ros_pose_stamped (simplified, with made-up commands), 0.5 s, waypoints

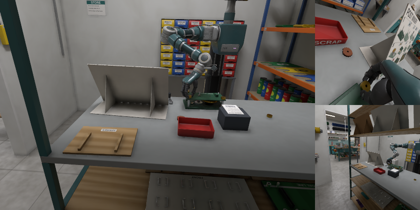R 516 -357 83, 1 1 -100, 40 -92 0, 19, tips 15 30 124, 24 63 124, 6 64 124, -10 40 60, -21 40 54. Base. Camera 1534 -607 455, -92 6 -39, 5 100 2
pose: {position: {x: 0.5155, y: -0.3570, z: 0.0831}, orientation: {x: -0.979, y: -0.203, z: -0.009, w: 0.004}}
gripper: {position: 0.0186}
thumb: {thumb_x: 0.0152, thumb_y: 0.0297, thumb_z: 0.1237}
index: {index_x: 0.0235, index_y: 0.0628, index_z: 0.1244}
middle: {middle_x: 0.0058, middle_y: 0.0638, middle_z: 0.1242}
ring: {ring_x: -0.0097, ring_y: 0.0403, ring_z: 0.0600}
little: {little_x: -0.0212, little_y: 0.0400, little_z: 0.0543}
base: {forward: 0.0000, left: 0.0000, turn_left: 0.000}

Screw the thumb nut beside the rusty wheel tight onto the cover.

pose: {position: {x: 0.5164, y: -0.3575, z: 0.0835}, orientation: {x: -0.935, y: 0.355, z: -0.004, w: 0.001}}
gripper: {position: 0.0039}
thumb: {thumb_x: 0.0183, thumb_y: 0.0434, thumb_z: 0.1198}
index: {index_x: 0.0227, index_y: 0.0587, index_z: 0.1234}
middle: {middle_x: 0.0059, middle_y: 0.0581, middle_z: 0.1226}
ring: {ring_x: -0.0097, ring_y: 0.0413, ring_z: 0.0570}
little: {little_x: -0.0215, little_y: 0.0419, little_z: 0.0513}
base: {forward: 0.0001, left: 0.0000, turn_left: 0.000}
